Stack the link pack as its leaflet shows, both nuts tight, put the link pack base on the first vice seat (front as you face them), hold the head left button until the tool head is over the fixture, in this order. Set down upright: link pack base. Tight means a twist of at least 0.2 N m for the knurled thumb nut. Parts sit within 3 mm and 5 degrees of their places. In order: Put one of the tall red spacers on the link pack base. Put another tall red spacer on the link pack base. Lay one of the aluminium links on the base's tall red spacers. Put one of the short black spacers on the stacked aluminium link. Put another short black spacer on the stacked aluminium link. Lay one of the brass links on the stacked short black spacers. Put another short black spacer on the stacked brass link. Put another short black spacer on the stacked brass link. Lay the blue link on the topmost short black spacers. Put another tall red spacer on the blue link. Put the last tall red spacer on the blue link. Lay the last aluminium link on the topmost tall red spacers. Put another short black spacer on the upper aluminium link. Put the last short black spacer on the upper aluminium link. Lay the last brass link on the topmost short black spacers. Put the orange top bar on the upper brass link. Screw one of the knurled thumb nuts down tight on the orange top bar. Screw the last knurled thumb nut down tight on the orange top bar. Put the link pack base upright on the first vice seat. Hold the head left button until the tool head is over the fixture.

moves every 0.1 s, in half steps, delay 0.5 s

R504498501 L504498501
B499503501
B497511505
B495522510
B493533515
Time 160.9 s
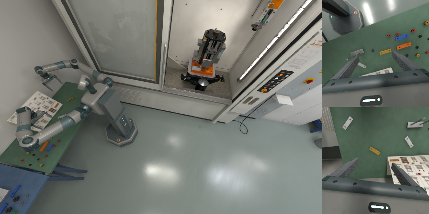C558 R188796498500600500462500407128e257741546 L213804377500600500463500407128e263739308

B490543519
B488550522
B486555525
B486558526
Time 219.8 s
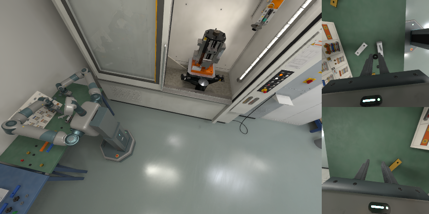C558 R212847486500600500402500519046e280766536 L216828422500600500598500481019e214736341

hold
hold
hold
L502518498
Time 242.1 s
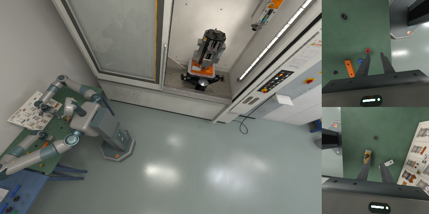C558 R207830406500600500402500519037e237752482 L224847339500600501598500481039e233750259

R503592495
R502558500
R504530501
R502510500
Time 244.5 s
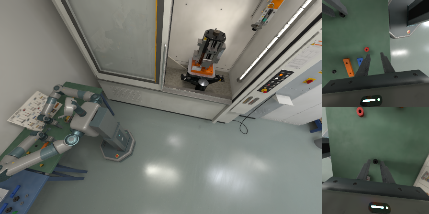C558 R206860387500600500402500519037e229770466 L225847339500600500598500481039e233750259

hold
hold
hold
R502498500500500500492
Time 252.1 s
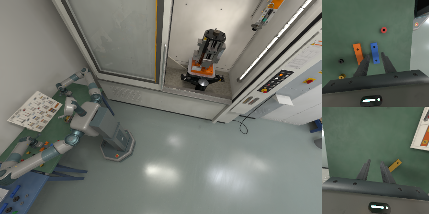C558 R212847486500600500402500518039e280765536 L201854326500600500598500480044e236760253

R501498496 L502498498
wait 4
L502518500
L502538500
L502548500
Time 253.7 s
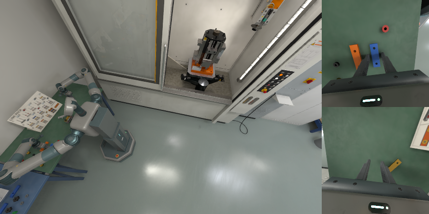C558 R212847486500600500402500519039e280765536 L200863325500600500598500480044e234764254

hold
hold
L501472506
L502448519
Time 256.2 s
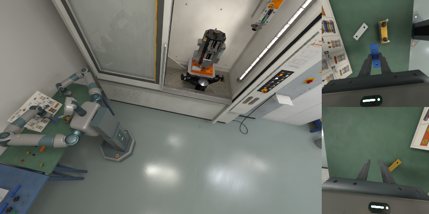C558 R212847486500600500402500519039e280765536 L202831404500600500598500481027e211742324

hold
hold
hold
L502498498
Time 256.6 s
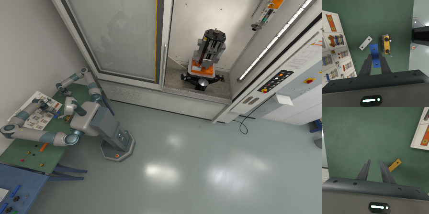C558 R212847486500600500402500519039e280765536 L203827417500600500598500481027e212741334

hold
hold
L501498496
hold
hold
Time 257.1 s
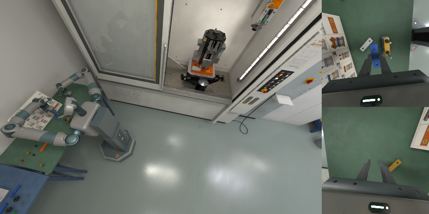C558 R212847486500600500402500519039e280765536 L203827417500600500598500481027e212741334

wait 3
L519498496
L536500495
L552500494
L562500494
L564502494
L562506494
L552512494e504492509
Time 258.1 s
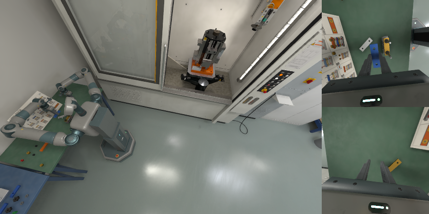C558 R212847486500600500402500519039e280765536 L204827417500600500598500481027e212741334

L540516494e502498509
L525520495
L515520497
L507514497
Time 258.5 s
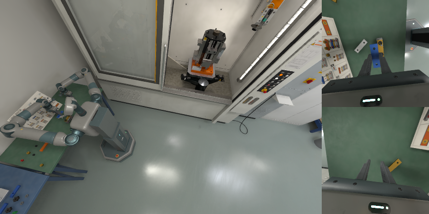C558 R212847486500600500402500519039e280765536 L214828417499600500598501481027e212739334

hold
hold
hold
hold
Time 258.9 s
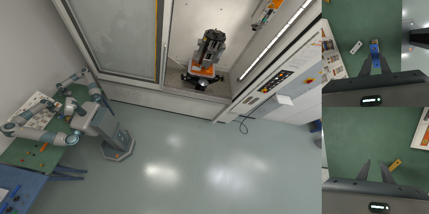C558 R212847486500600500402500519039e280765536 L219831416500600500598500481027e213739335

L502520498
L502542498
L502566498
L500574498
L503568496
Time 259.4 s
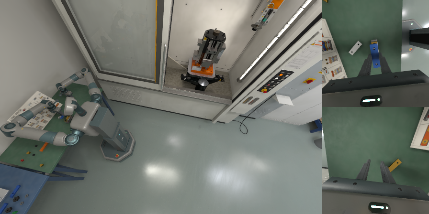C558 R212847486500600500402500519039e280765536 L219832416500600500598500481027e213739335

L503556496500500500519
L503534496
hold
hold
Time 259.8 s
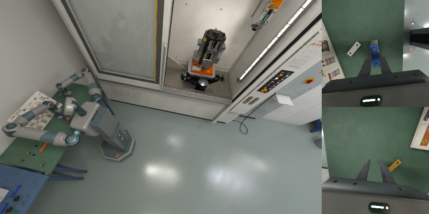C558 R212847486500600500402500519039e280765536 L219840416500600500598500481027e211744336

hold
hold
L499480485
L494462466
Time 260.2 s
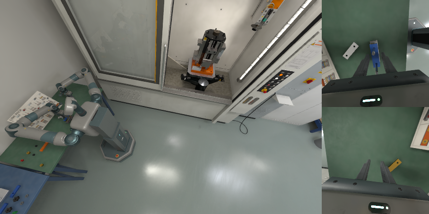C558 R212847486500600500402500519039e280765536 L219847416500600500598500481046e210749338

L489460433e503472431
L483472401e503478403
L484490376e503488382
L486502367
L492514364
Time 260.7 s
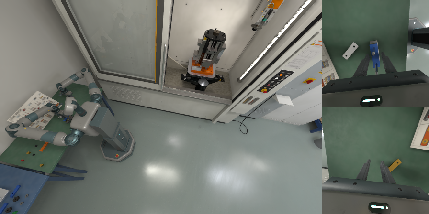C558 R212847486500600500402500519039e280765536 L219847415500600500598500481046e210747336

L497520363
L500526364e519520373
L503528362498500500491e527518375
L505530362e533520376
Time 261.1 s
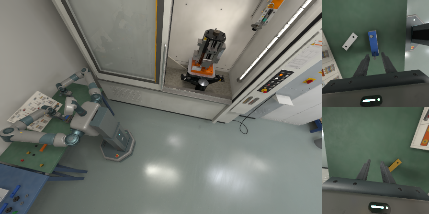C558 R212847486499600500402500519039e280765536 L216842400500600500598500481046e211744318

L504532364e537528373
L504530368e542532378
L504530376e547528385
L504526395
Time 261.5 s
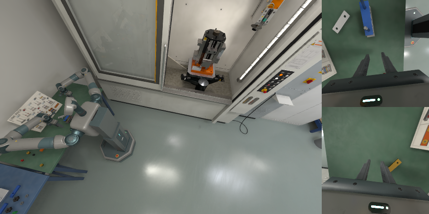C558 R212847486500600500402500519039e280765536 L215846379500600501598500481043e214747297

L504520415
L505512446
hold
hold
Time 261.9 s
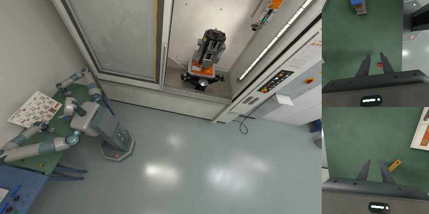C558 R212847486499600500402500519039e280765536 L216851358500600500598500481037e220751277

hold
hold
hold
L500518500
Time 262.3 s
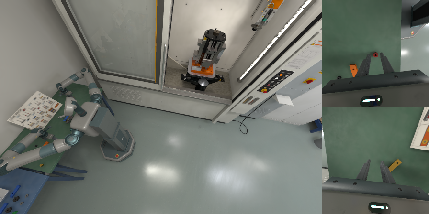C558 R212847486499600500402500519039e280765536 L216854345500600500598500481037e226754267

L498538502
L498548502
L500544500
L502530498
hold
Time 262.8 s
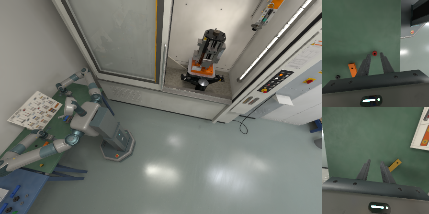C558 R212847486500600500402500519039e280765536 L216854345500600500598500481037e226754267

L502504500
L502500500502500500476
Le499496504
hold
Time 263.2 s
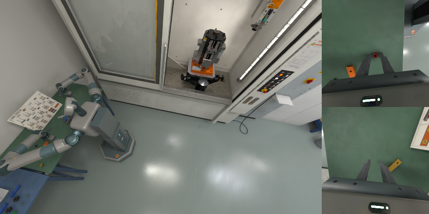C558 R212847486500600500402500519039e280765536 L216861345500600499598499481037e224759268

hold
hold
hold
L500470508500500502490
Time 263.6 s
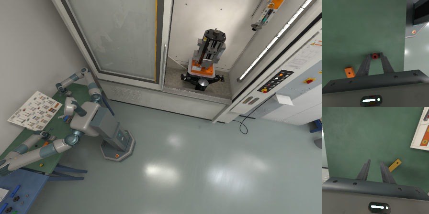C558 R212847486500600500402500519039e280765536 L216863345500600500598500481020e224759268

L498442522
L491422555
L487420587e470446580
L481428615e458446610
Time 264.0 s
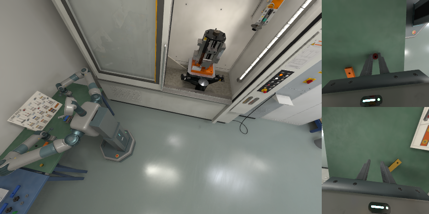C558 R212847486500600500402500519039e280765536 L216863345500600500598500481020e224758269

L479434628
L479440637
L479444639
L479446639
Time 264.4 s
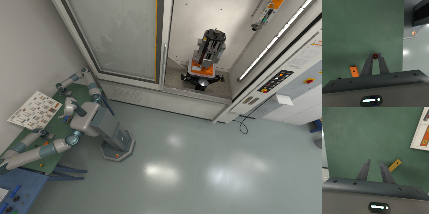C558 R212847486499600500402499519039e280765536 L215853352499600500598501481020e222752274

L479446639e476476630
L479446639e484476631
L479446639502500500500e491478631
L480448635
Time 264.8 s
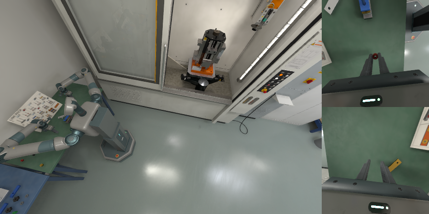C558 R212847486500600500402500519039e280765536 L211843373500600499598500481020e215745293

L481448629
L484456611
L487464587
L493478556
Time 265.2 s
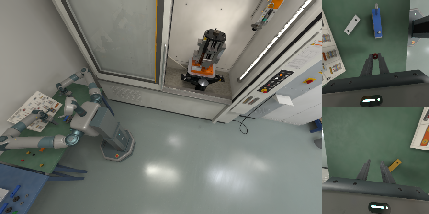C558 R212847486500600500402500519039e280765536 L207835395500600499598500481020e212741314

hold
L500494508
hold
hold
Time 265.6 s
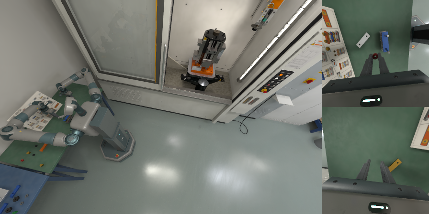C558 R212847486500600500402500519039e280765536 L203828414500600499598500481020e212740331

hold
hold
hold
hold
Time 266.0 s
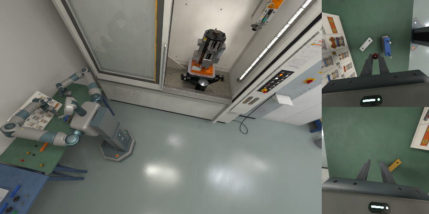C558 R212847486500600500402500519039e280765536 L203827417500600500598500481020e212740334

L514498489
L529500479
L545500470
L554500464
L559502461
L556504462e505488476
L549512469e502494482
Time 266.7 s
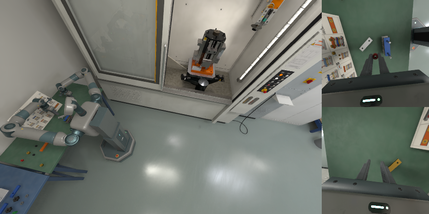C558 R212847486500600500402500519039e280765536 L204827416500600500598500481020e212739333

L538518475e500500490
L523520484
L512520490
L507514495
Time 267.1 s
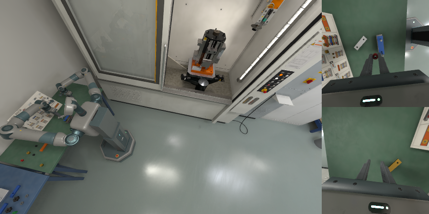C558 R212847486500600500402500519039e280765536 L213827411499600500598501481020e213737329

hold
L503504496
hold
hold
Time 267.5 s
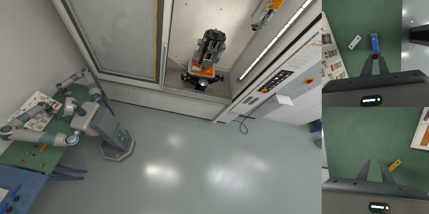C558 R212847486500600500402500519039e280765536 L217830408500600500598500481020e213736327

hold
L502518498
L502538498
L502556498
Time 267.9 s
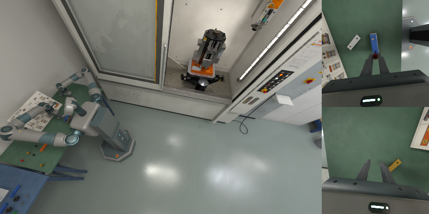C558 R212847486500600500402500519039e280765536 L217832408500600500598500481020e213737327

L500564498
L502558498
L503548496500500500519
L502530498
hold
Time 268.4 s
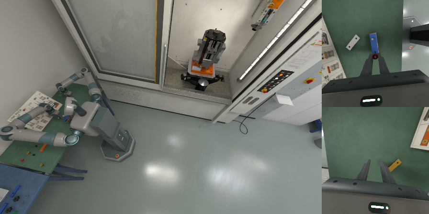C558 R212847486499600500402500519039e280765536 L217837408500600500598500481020e212740328

hold
hold
hold
L498478481
